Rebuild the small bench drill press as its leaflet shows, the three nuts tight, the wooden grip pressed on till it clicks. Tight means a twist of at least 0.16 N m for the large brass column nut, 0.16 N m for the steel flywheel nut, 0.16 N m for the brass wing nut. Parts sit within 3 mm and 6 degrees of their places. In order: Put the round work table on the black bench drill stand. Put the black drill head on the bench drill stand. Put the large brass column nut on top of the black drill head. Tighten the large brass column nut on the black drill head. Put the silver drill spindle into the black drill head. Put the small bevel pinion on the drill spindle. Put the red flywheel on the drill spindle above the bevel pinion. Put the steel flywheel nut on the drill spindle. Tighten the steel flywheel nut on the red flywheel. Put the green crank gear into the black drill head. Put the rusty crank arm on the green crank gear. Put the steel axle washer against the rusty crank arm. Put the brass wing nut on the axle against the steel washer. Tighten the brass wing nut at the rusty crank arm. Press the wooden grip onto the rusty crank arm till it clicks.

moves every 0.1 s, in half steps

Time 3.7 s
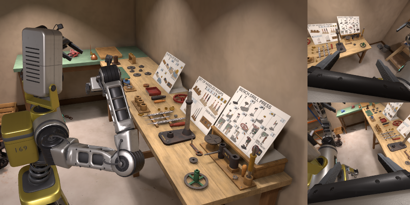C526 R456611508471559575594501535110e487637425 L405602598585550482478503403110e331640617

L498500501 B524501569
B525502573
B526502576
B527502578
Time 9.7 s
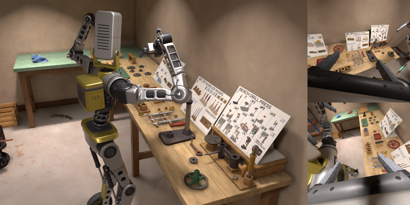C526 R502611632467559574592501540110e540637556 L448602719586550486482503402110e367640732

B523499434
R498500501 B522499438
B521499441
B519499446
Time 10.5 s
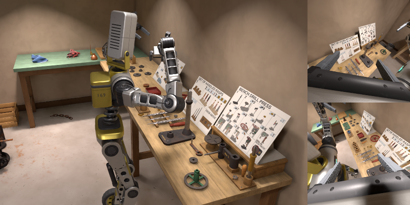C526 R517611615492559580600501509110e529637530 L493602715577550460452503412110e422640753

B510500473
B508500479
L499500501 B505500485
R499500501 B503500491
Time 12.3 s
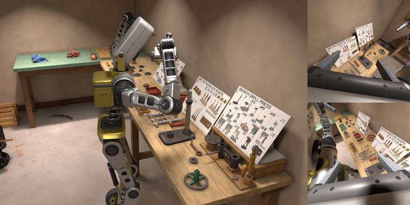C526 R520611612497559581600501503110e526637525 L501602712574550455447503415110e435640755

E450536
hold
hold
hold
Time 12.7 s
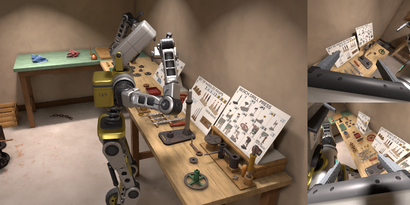C526 R519611612497559581600501503110e526637525 L501602712574550455447503415110e435640755

hold
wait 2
R512516498492512504500
R526536496484524510500
R538554493482528510500
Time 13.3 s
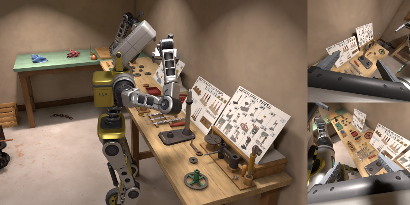C526 R522614611502563577600505494110e525636524 L501602712574550455447503415110e435640755

R550570493484528510500
R560584491484528510500
R566594491484528508500
R570598491486528506500
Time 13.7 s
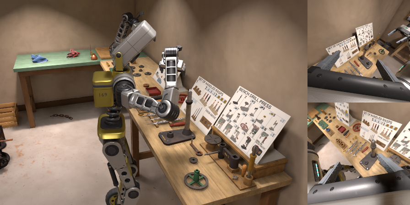C526 R535632609512573568595510472110e522642520 L501602712574550455447503415110e435640755

R570598491488528506500
R568598491488528506500
R568598491490528504500
R568596491490526504500
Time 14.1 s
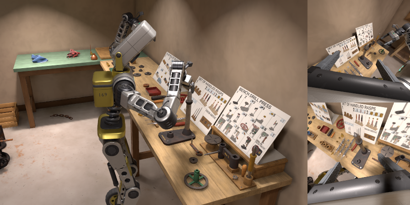C526 R550654608522579557587511452110e520649518 L501602712574550455447503415110e435640755

R568596491490526504500
R568596491492526502500
R568596491492526502500
R568596491492528502500
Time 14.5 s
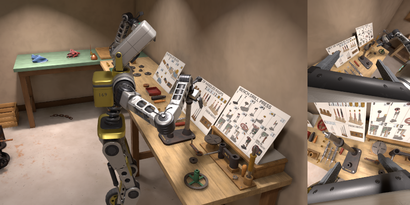C526 R565675605529583547575510435110e520656519 L501602712574550455447503415110e435640755

R568596493492528500500e510526516
R568596493492528500500
R568596493494528500500
R568596493494528498500
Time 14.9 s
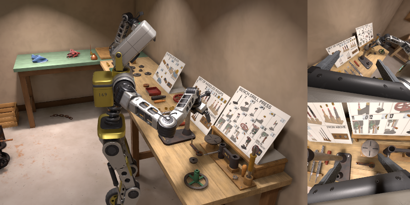C526 R580697603537586535560507420110e523663524 L501602712574550455447503415110e435640755

R566596493494530498500
R558588495494530498500
R550576495494526496500
R536558497496522496500
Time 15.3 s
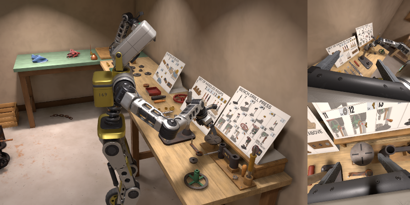C526 R592717602544587522542502409110e526671531 L501602712574550455447503415110e435640755

R524542500498518496500
R512520502498512498500
R504504502
hold
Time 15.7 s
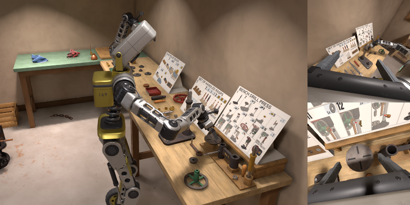C526 R595722602547587516534500406110e527674534 L501602712574550455447503415110e435640755

R500500500
R502502500
R506516502
R510530506502498498500
R514544506
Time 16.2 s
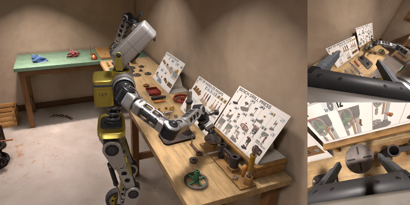C526 R597726602547586517534500406110e527675536 L501602712574550455447503415110e435640755

R516550506
R516546506
R512538504
R508522502
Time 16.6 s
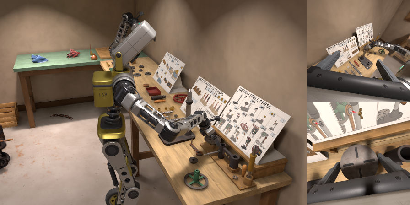C526 R600735603547586518535500406110e527679539 L501602712574550455447503415110e435640755

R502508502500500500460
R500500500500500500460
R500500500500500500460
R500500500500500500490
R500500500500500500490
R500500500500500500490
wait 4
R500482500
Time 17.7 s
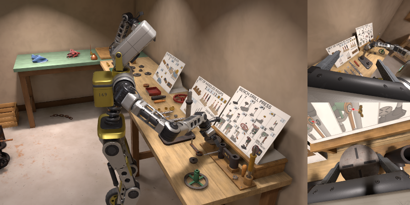C526 R600736604548586518535500406104e527680540 L501602712574550455447503415110e435640755

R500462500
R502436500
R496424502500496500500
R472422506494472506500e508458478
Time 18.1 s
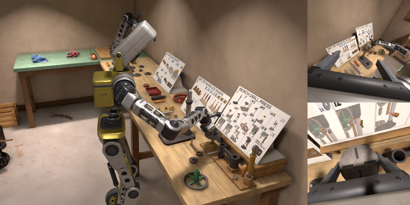C526 R600726604547587518536500407104e528676538 L501602712574550455447503415110e435640755

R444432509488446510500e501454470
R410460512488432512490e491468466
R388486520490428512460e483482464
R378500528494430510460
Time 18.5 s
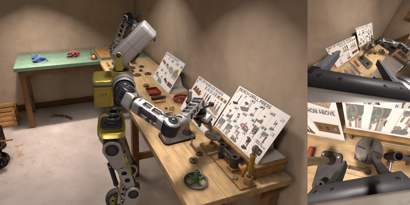C526 R583715607530591529574497433057e527668531 L501602712574550455447503415110e436640755

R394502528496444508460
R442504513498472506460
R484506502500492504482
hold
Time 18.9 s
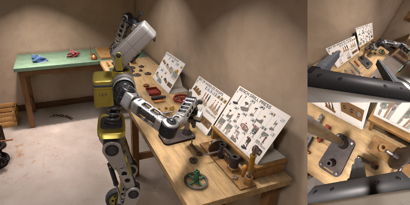C526 R569715610519592534588499453000e525668528 L501602712574550455447503415110e436640755

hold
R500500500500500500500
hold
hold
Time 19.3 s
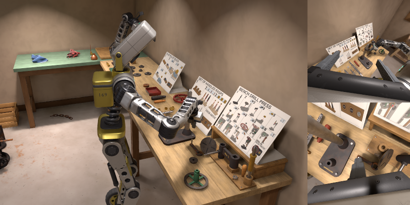C526 R569715610519592534588499453000e525668528 L501602712574550455447503415110e436640755

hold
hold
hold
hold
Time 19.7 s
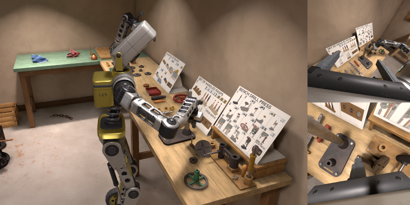C526 R569715610519592534588499453000e525668528 L501602712574550455447503415110e436640755

hold
hold
R500500500502506502540
R502502494508534514540
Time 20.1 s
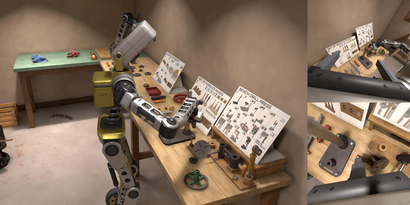C526 R569715610519592534588500452000e525668528 L501602712574550455447503415110e436640755

R504504488514566528540
R506508478519580536540
R510512472519582538540
R513514466519582536540
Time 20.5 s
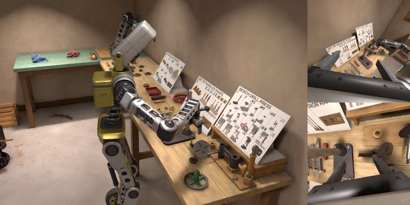C526 R571717606515592536546526415080e522670526 L501602712574550455447503415110e436640755

R513514462517582536500
R513516460517580538500
R513516458515580540500
R513518458515580540500
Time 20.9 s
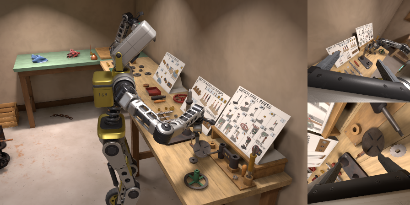C526 R574720597512591539480541411110e518672522 L501602712574550455447503415110e436640755

R513518458513580540500
R515518460513582540500e490496488
R515520462513580540500
R513522464511580542500
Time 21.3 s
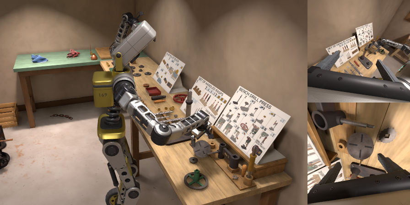C526 R577725588509590542423533446110e516672520 L501602712574550455447503415110e436640755

R511524470511580542500
R510524482509576540500
R506526490507566536500
R504516498504540522500
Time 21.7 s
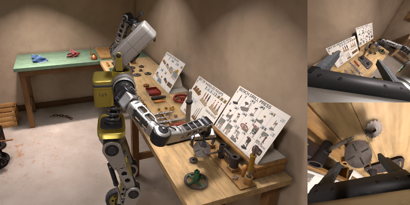C526 R579730584506590544400507500110e515674520 L501602712574550455447503415110e436640755

R502504500502514508500
hold
R500500500
R500502502
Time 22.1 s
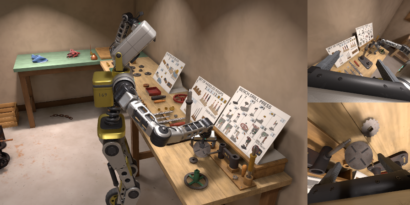C526 R579731584506590544400503506110e515674521 L501602712574550455447503415110e436640755

R502512508
R504526514500498498500
R504538520
R502544522
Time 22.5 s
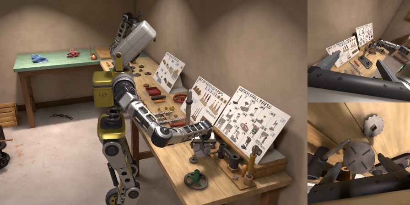C526 R580737587506589544400504505110e516676523 L501602712574550455447503415110e436640755

R502540520
R502532516
R502518510
R500508504500500500460
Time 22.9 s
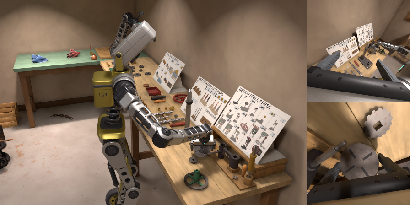C526 R580743590506589544400504505110e518680527 L501602712574550455447503415110e436640755

R500502500500500500460
R500500498500500500460
R500500498500500500490
R500500498500500500490
R500500498500500500490
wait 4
R500482498
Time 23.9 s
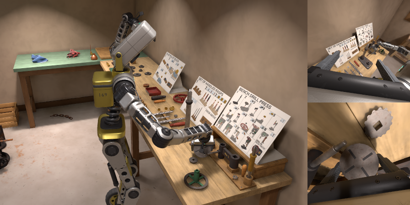C526 R580743590506590544400504505103e518680527 L501602712574550455447503415110e436640755

R500462498
R504438504
R500424504500496496500
R494428506500470484500
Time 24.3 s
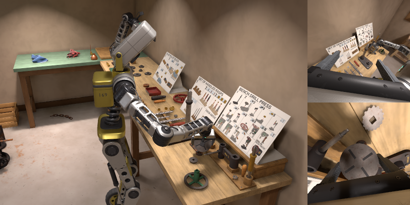C526 R580730590506590544400507501103e518676524 L502602712574550455447503415110e436640755

R486442510498442472500
R476456516495428466500
R468462523495424464500
R458468529495424464500
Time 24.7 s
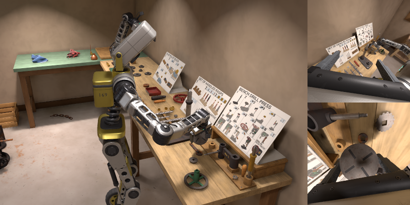C526 R574722594505590543419529449103e518673522 L502602712574550455447503415110e436640755

R453472533495424464500
R451476535495424464500
R447480539495424464500
R445482541497424464500
